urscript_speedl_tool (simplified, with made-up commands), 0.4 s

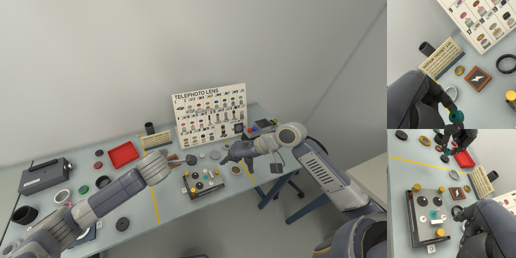R 163 531 322, 0 100 0, -95 0 32, 70, tips 15 -13 123, 15 102 125, 6 43 74, -10 40 66, -21 39 60. L -113 549 318, -1 100 0, 24 0 -97, 6, tips 15 -32 124, 15 -61 125, 7 -45 62, -10 -42 56, -22 -42 51. Base. Camera 702, 0 71 71, 100 0 0

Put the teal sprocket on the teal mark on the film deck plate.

right: speedl(in_tool([0.000, -0.001, 0.000, 0.00, 0.00, 0.00]), a=5)
right: rq_move(67)
right: set_thumb([0.000, 0.000, 0.000])
right: set_index([0.000, 0.000, 0.000])
right: set_middle([0.000, 0.000, 0.000])
right: set_ring([0.000, 0.000, 0.000])
right: set_little([0.000, 0.000, 0.000])
left: speedl(in_tool([0.241, 0.025, 0.034, 0.00, 0.00, 0.64]), a=5)
left: rq_move(255)
left: set_thumb([0.000, 0.000, 0.000])
left: set_index([0.000, 0.000, 0.000])
left: set_middle([0.000, 0.000, 0.000])
left: set_ring([0.000, 0.000, 0.000])
left: set_little([0.000, 0.000, 0.000])
set_base([0.000, 0.000, 0.000])
